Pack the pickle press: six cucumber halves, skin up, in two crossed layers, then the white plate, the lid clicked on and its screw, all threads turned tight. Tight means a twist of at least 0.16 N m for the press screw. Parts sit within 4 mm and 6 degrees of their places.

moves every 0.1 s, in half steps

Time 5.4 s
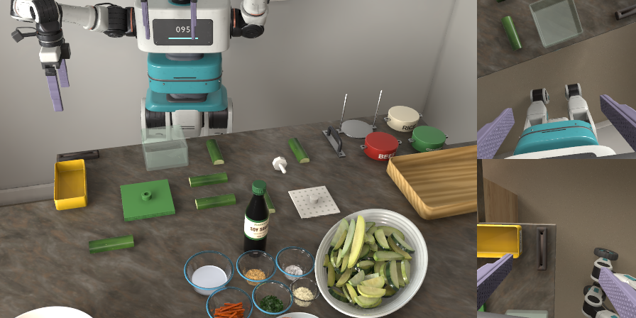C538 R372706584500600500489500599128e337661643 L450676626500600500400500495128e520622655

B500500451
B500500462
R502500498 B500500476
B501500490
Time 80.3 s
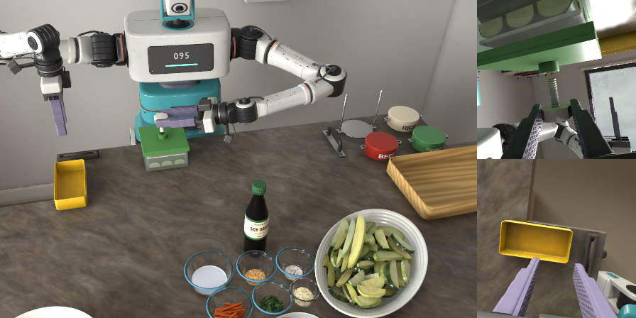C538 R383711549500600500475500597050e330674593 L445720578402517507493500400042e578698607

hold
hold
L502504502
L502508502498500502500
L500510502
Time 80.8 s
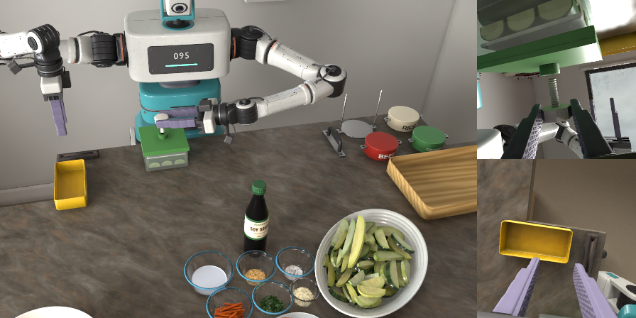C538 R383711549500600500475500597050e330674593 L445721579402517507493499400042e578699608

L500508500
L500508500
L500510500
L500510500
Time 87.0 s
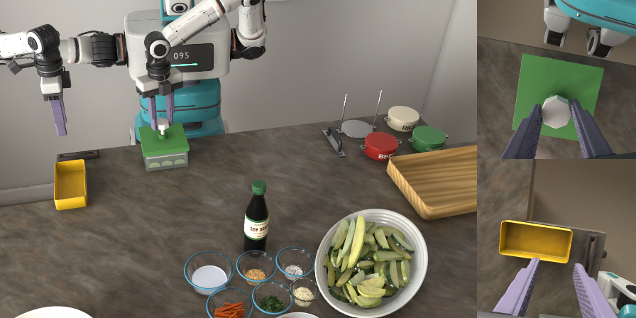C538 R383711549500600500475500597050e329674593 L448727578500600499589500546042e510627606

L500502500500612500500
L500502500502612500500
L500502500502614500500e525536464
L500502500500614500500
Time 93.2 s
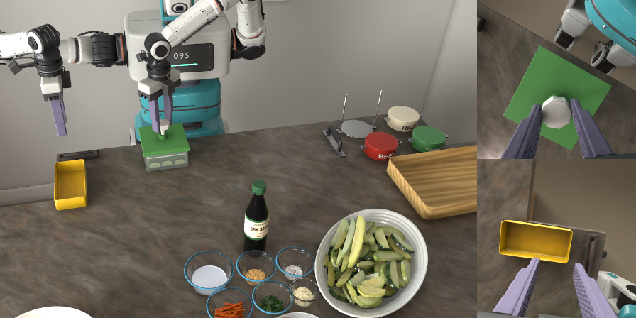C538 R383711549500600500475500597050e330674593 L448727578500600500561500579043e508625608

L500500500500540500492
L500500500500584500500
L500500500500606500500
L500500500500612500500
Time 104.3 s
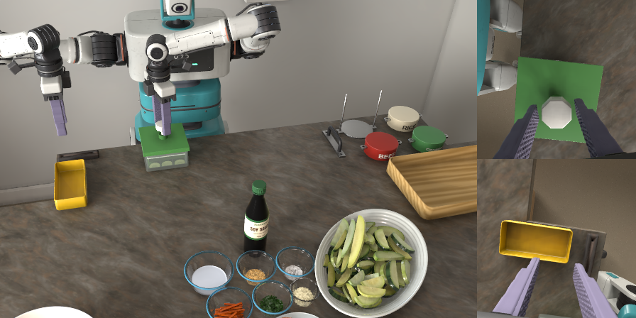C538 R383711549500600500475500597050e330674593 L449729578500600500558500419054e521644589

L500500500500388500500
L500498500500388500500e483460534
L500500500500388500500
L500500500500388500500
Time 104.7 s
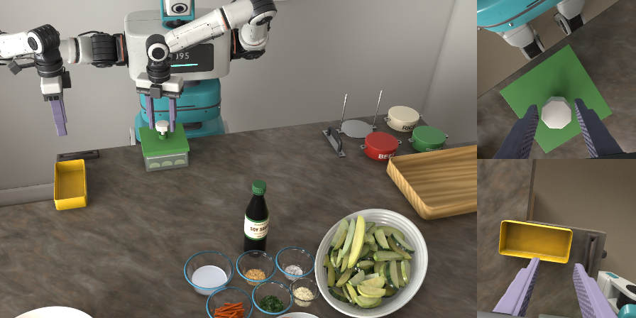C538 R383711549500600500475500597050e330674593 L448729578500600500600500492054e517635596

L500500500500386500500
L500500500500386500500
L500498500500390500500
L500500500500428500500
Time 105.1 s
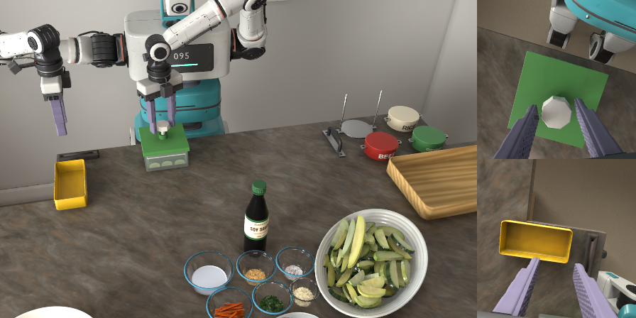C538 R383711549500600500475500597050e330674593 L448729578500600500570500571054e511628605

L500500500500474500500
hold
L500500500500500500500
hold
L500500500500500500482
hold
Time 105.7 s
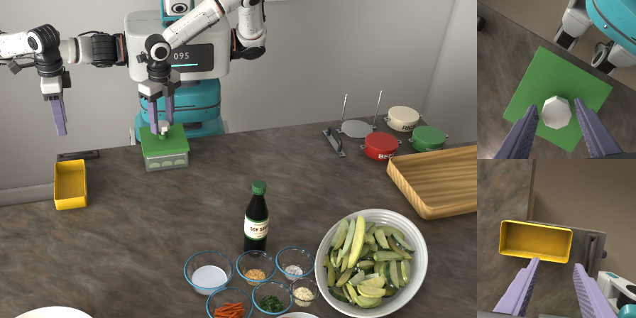C538 R383711549500600500475500597050e330674593 L448729578500600500561500579054e510627606

hold
hold
L500500500500504500500
L500500500500540498500
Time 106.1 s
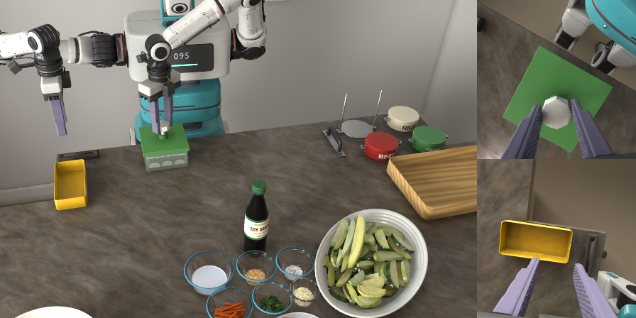C538 R383711549500600500475500597050e330674593 L448729578500600500561500579043e510627606

L500500500500586500492
L500500500500608500500e527528463
L500502500500612500500
L500502500500612500500
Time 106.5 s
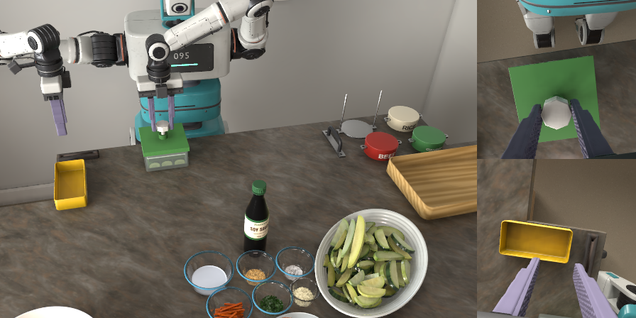C538 R383711549500600500475500597050e330674593 L448729578500600499599500515042e515633598

L500502500500612500500
L500502500500614500500
L500502500502614500500e515538470
L498502500500612500500
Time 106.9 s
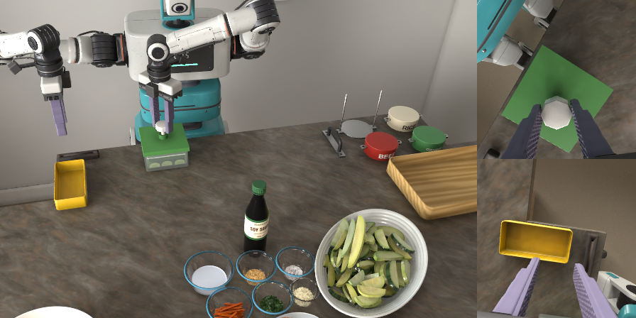C538 R383711549500600500475500597050e329674593 L449729578500600500575500434042e520642591

L498502500500612500500
L498502500500614500500
L498502500500614500500
L498502500500614500500e508534482
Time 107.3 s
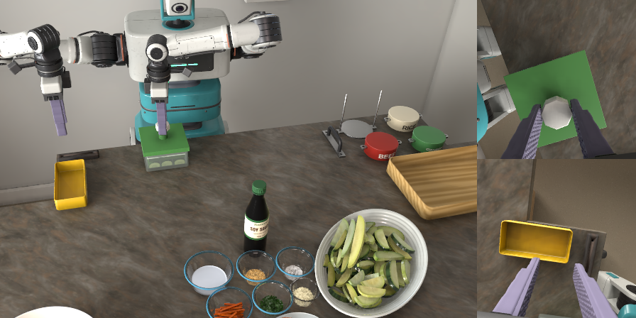C538 R383711549500600500475500597050e330674593 L449729578500600500498500400042e523651585

L498502500500614500500
L498502500500612500500
L498502502500612502500
L498502502500614502500e504530486
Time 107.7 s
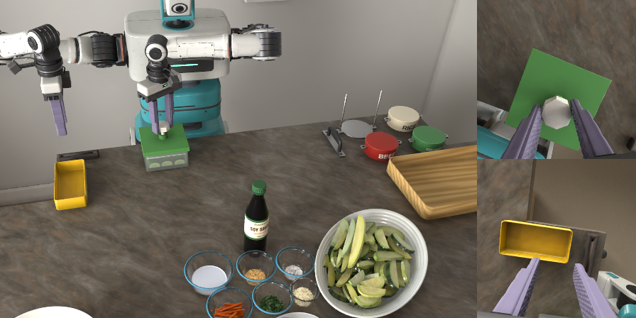C538 R383711549500600500475500597050e330674593 L449729578500600500422500437042e523658581

L498502502500614500500
L498502502500614500500
L500502502502614500500
L500502502502614500500e502526492
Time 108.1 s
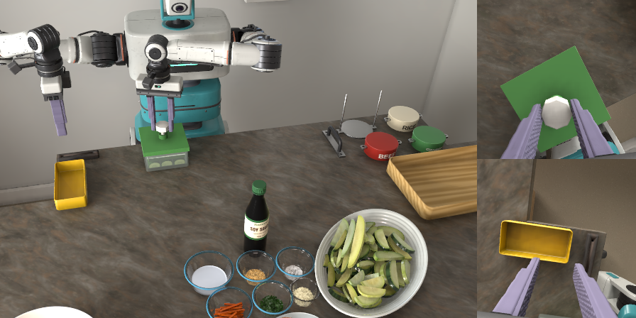C538 R383711549500600500475500597050e329674593 L448729578500600500402500520042e523665578

L500502502500612500500
L500502502500612500500
L500504502502610500512
L500502502502576500500
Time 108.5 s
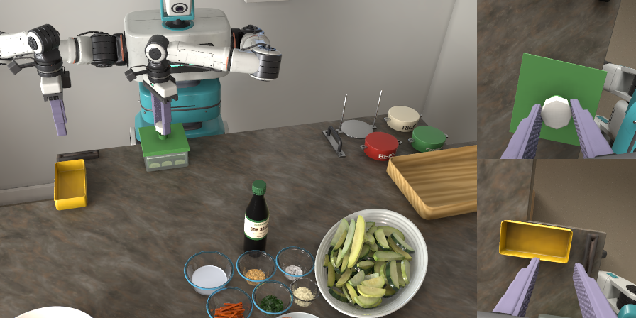C538 R383711549500600500475500597050e330674593 L448729578500600500451500587042e523671577

L500502502500530500500
L500502500
L500500500500496500500
L500500500500460500500
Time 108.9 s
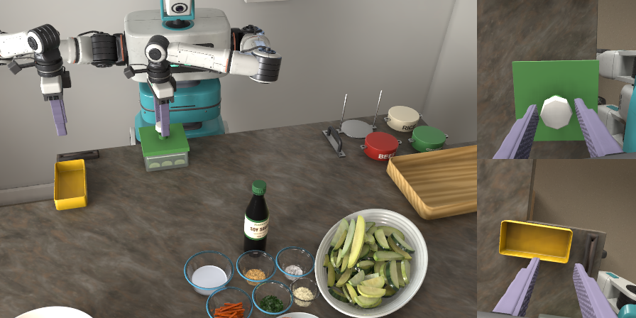C538 R383711549500600500475500597050e330674593 L448730578500600500462500592054e523672577

L500500500500414500500e502476506
L500500500502392500500
L500500500500388500500
L500500500500386500500
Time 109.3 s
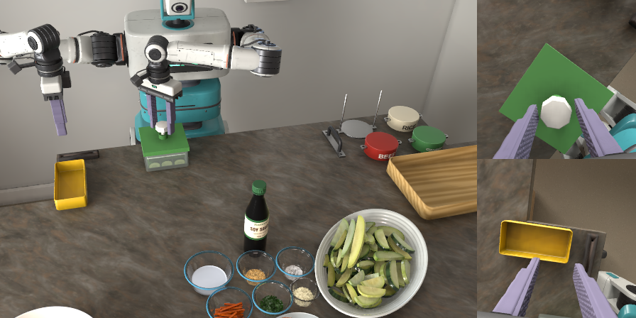C538 R383711549500600500475500597050e329673593 L448730578500600500409500542054e523666578

L500498500500386500500e506468512
L500498500500386500500
L500500500500386500500
L500500500500388502500
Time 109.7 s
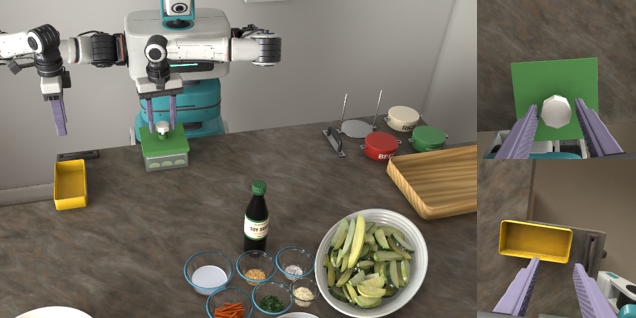C538 R383711549500600500475500597050e330674593 L448730578501600500410500457054e523660580

L500500500500388502500
L502500500500386500500e496464516
L500500500502386500500
L498498500500388500500
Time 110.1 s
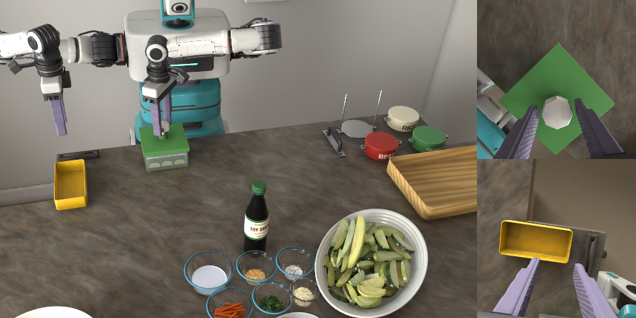C538 R383711549500600500475500597050e330673593 L448729578500600500475500403054e523653584

L500500500500388500500e492462522
L500500500500386500500
L500498500500386500500
L500498500500388500500
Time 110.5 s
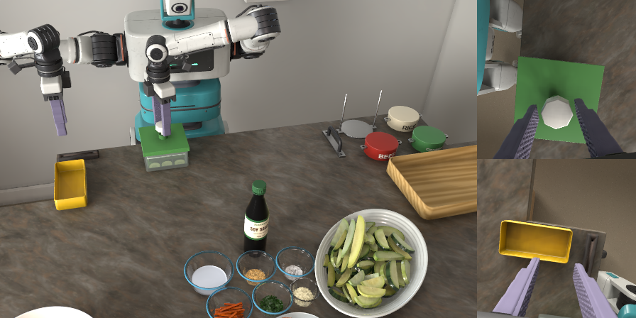C538 R383711549500600500475500597050e330674593 L448729578500600500558500419054e521645588

L500500500500388500500
L500500500500388500500e483460532
L500500500500386500500
L500500500500386500500
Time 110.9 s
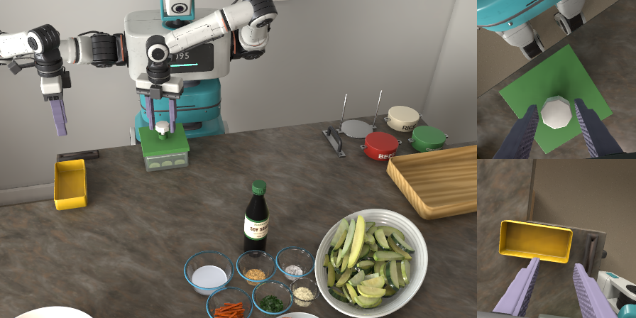C538 R383711549500600500475500597050e330674593 L448729578500600500598500481054e517636595

L500500500500390500500
L500500500500428500500
L500498500500472500500
hold
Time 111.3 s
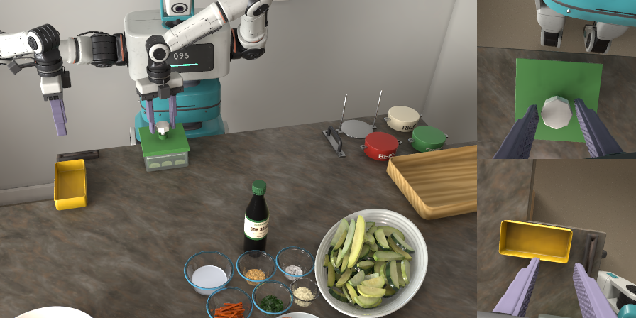C538 R383711549500600500475500597050e330674593 L448729578500600500589500546054e514631600

L500500500
L500500502500502500482
hold
L500500500
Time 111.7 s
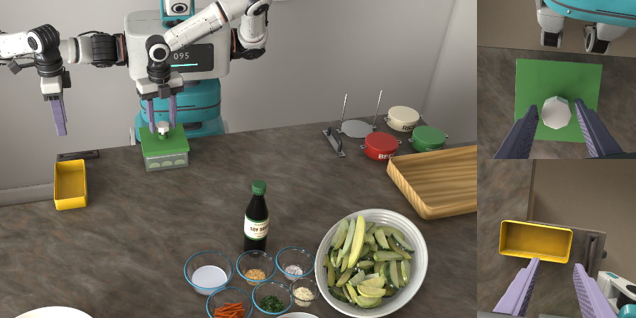C538 R383711549500600500475500597050e330674593 L448729578500600500589500546051e514631600

hold
L500500500500504500500
L500502500500538500500
L500502500500582500492
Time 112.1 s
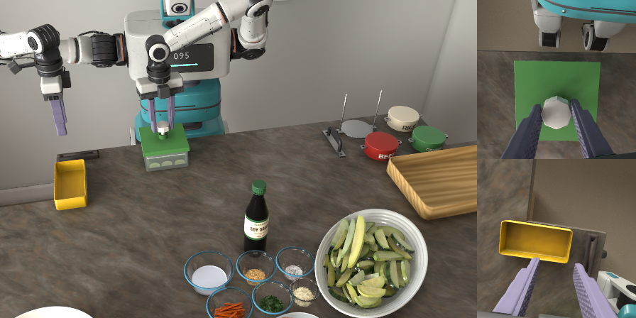C538 R383711549500600500475500597050e330674593 L448729578500600500591500541043e515633599

L500502500500604500500
L500504500500608500500e519534470
L500504500500610500500
L500504500500610500500
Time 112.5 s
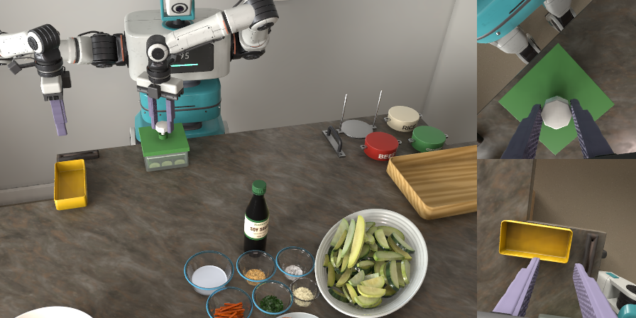C538 R383711549500600500475500597050e330674593 L449729578500600500589500455042e519640592

L498504500500608500500
L498506500500608500500
L498506500500610500500e510534478
L498506500500610500500
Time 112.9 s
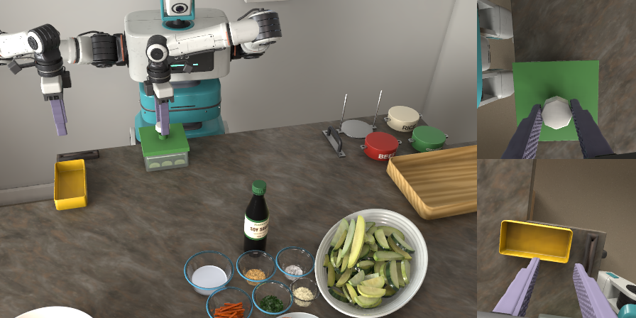C538 R383711549500600500475500597050e330674593 L449729578500600500527500404042e522648586

L498506500500610500500
L498508500500610500500
L498508500500610502500
L498508502500608502500e506530486
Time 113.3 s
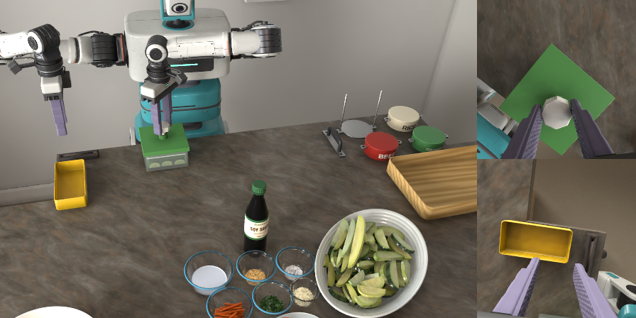C538 R383711549500600500475500597050e330674593 L449729578500600500446500416042e523657582

L498508502500608500500e502528488
L498510502500610500500e502532486
L498510502500610500500e502530488
L498510502500610500500
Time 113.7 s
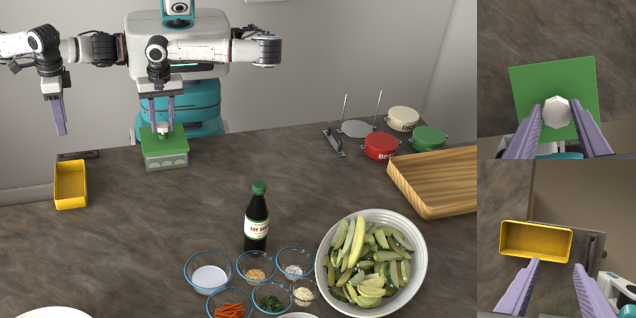C538 R383711549500600500475500597050e329674593 L448730578500600499401500484042e523662579

L500510502502600500500
L500510502502584500500
L500510502502568500500
L500510502500554500500
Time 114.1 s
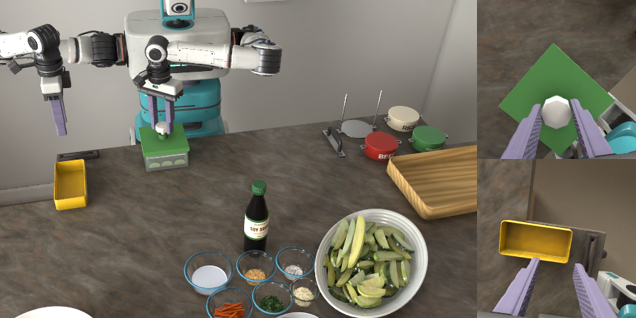C538 R383711549500600500475500597050e329674593 L448730578500600500412500547042e523667578

L500510502500542500500
L500510502502532500500
L500510502502520500500
hold
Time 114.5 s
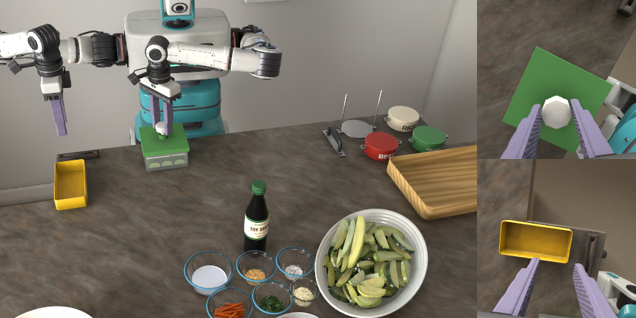C538 R383711549500600500475500597050e330674593 L448730578500600500425500566043e523669577

hold
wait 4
L500506502
L500502502500504498518
hold
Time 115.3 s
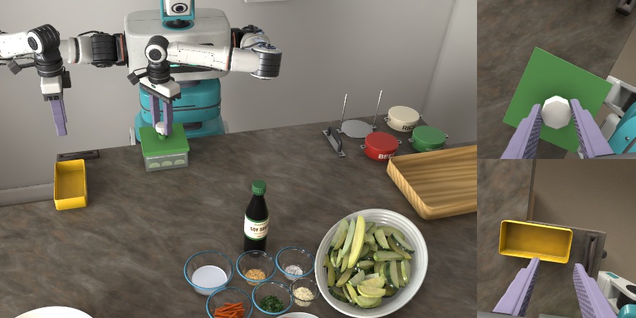C538 R383711549500600500475500597050e330674593 L448730578500600500425500567042e523669577

hold
hold
L500500500500502500500
hold
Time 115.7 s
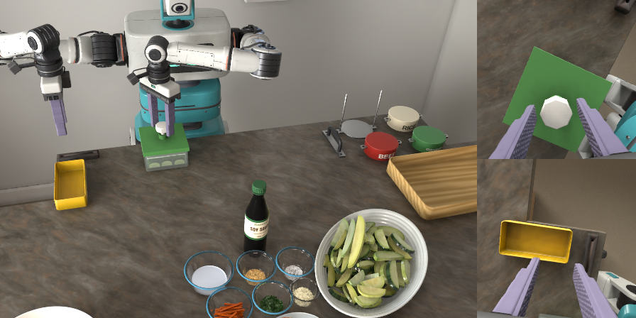C538 R383711549500600500475500597050e330674593 L448730578500600500426500568060e523669577

L500496500
L500480500
L502460500
L514442504
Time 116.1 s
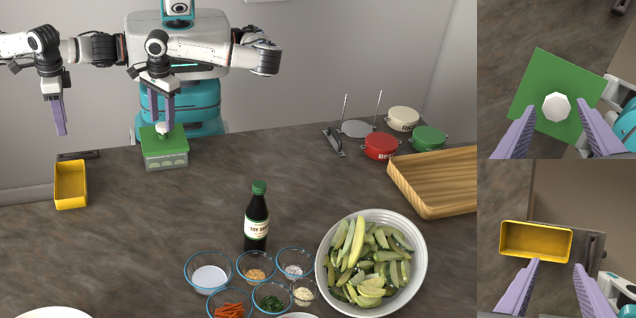C538 R383711549500600500475500597050e330674593 L449724578500600500426500568060e523667578

L530428505500500500510
L544422509e536456523
L552420511e547440535
L550430511e545448535
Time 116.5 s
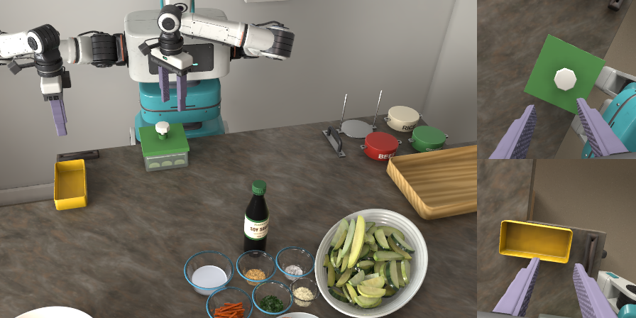C538 R383711549500600500475500597050e330674593 L457708580500600500426500568060e531657583

L544444509e537456533
L534462507e529462531
L522476506e518476522
L510488502
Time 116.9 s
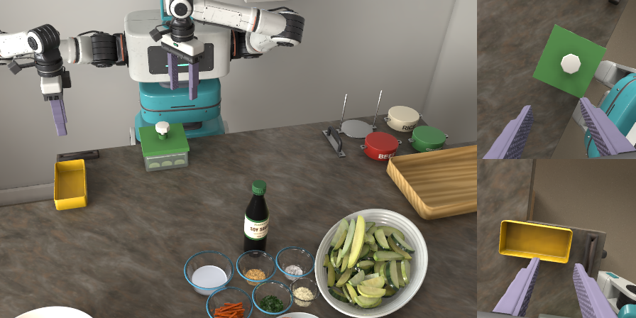C538 R383711549500600500475500597050e329674593 L465699582500600500426500568070e538649589

hold
hold
L500502500
hold
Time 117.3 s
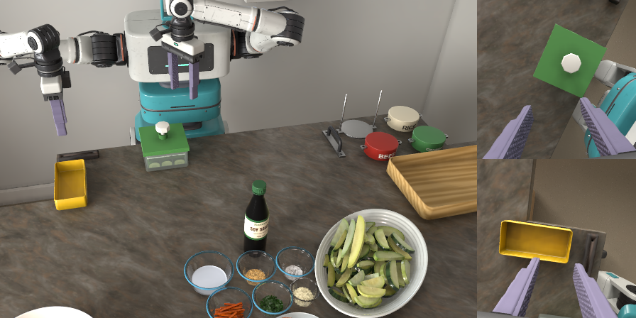C538 R383711549500600500475500597050e330674593 L466698582500600500426500568070e538649589

hold
hold
hold
hold
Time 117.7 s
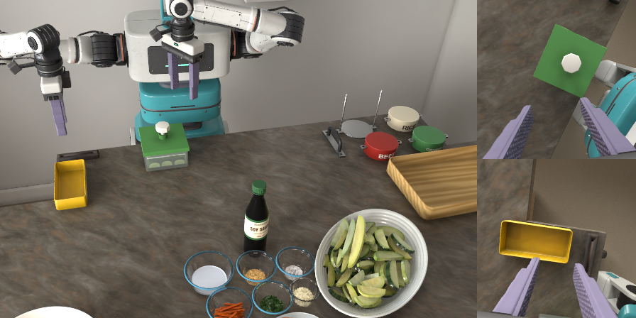C538 R383711549500600500475500597050e330674593 L466699582500600500426500568070e538649589

done
